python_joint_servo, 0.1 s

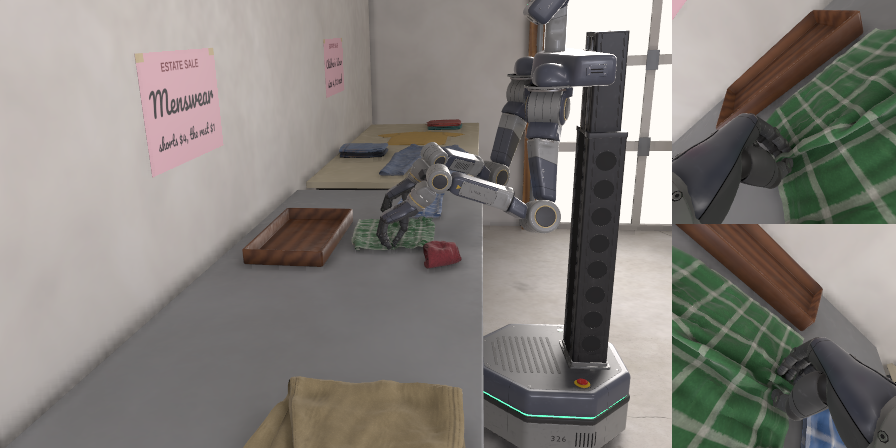R joints -37 31 -8 77 -23 -80 44, 510 80 774, 3 0 -100, 100 -2 3, 22, tips 15 32 123, 21 69 125, 4 69 125, -12 65 122, -27 67 110. L joints 66 21 -55 99 24 -68 -8, 510 313 773, 9 0 -100, -100 2 -9, 0, tips 16 -44 122, 21 -57 124, 4 -58 124, -13 -55 122, -28 -57 109. Torso joints 513. Base. Camera 389 1973 1357, 16 -94 -30, -99 -15 -5
right.servo_j([-0.638, 0.541, -0.137, 1.351, -0.397, -1.401, 0.766])
right.gripper.move(0.022)
right.move_thumb(0.015, 0.032, 0.123)
right.move_index(0.021, 0.069, 0.125)
right.move_middle(0.004, 0.069, 0.125)
right.move_ring(-0.012, 0.065, 0.122)
right.move_little(-0.027, 0.067, 0.110)
left.servo_j([1.159, 0.358, -0.963, 1.725, 0.410, -1.185, -0.141])
left.gripper.move(0.000)
left.move_thumb(0.016, -0.044, 0.122)
left.move_index(0.021, -0.057, 0.124)
left.move_middle(0.004, -0.058, 0.124)
left.move_ring(-0.013, -0.055, 0.122)
left.move_little(-0.028, -0.057, 0.109)
torso.move(0.513)
base.move(0.000, 0.000, 0.000)

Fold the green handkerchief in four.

right.servo_j([-0.638, 0.536, -0.138, 1.347, -0.400, -1.396, 0.768])
right.gripper.move(0.029)
right.move_thumb(0.015, 0.025, 0.124)
right.move_index(0.021, 0.070, 0.126)
right.move_middle(0.004, 0.068, 0.125)
right.move_ring(-0.012, 0.069, 0.122)
right.move_little(-0.027, 0.071, 0.110)
left.servo_j([1.158, 0.359, -0.964, 1.721, 0.411, -1.185, -0.140])
left.move_thumb(0.016, -0.048, 0.121)
left.move_index(0.021, -0.052, 0.123)
left.move_ring(-0.013, -0.054, 0.122)
